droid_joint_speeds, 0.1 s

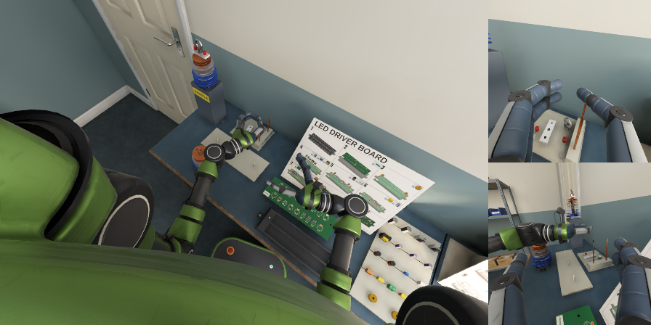R joints 4 -16 110 91 -102 4, 418 -12 221, 53 85 0, 85 -53 0, 126, tips 0 -75 146, 12 74 147, -12 74 147. L joints 3 -11 104 85 -44 10, 614 167 202, 100 0 -6, 0 -100 5, 20, tips 0 19 145, 12 -18 146, -12 -18 147. Torso joints 662. Camera 92 21 848, 43 15 -89, 33 -94 0

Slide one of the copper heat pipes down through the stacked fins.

[0.00, 0.00, 0.00, 0.00, 0.00, 0.00, 0.00, 0.000, 0.000, 0.000, 0.000, 0.000, 0.000, 0.000, 0.000, 0.000, 0.00, 0.00, 0.00, 0.00, 0.00, 0.00, 0.84, 0.000, 0.000, 0.000, 0.000, 0.000, 0.000, 0.000, 0.000, 0.000, 0.000]
